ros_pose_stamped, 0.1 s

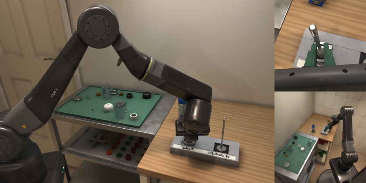R 659 37 63, 16 62 -77, 97 -26 0, 13. Base. Camera 364 -651 603, 14 89 -43, 98 -19 -7
pose: {position: {x: 0.6593, y: 0.0370, z: 0.0629}, orientation: {x: -0.745, y: -0.573, z: -0.269, w: 0.210}}
gripper: {position: 0.0132}
base: {forward: 0.0000, left: 0.0000, turn_left: 0.000}

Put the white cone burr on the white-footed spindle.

pose: {position: {x: 0.6590, y: 0.0374, z: 0.0622}, orientation: {x: -0.745, y: -0.573, z: -0.269, w: 0.210}}
gripper: {position: 0.0292}
base: {forward: -0.0001, left: 0.0000, turn_left: 0.000}
